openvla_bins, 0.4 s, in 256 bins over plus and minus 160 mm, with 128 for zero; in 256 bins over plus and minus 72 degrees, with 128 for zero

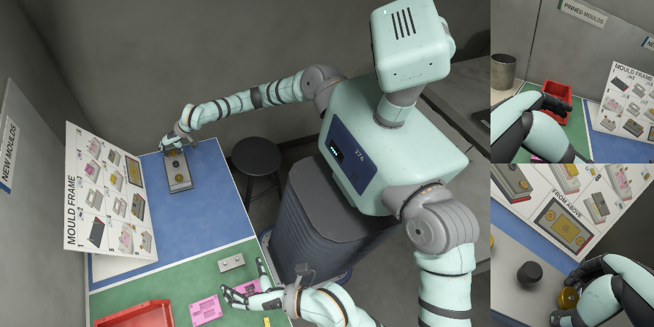R -274 -40 1030, -4 57 82, -100 3 -7, 35, tips 13 16 105, 20 63 105, 6 64 105. L -7 257 622, -51 -36 78, 79 -55 26, 81, tips 13 10 103, 18 -89 104, 3 -89 105. Base. Camera 1682, 4 -59 -81

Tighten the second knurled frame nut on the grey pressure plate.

128 128 128 132 78 59 111 128 128 128 128 128 128 128 128 128 128 128 128 128 128 128 255 128 128 128 128 128 128 128 128 128 128 128 128
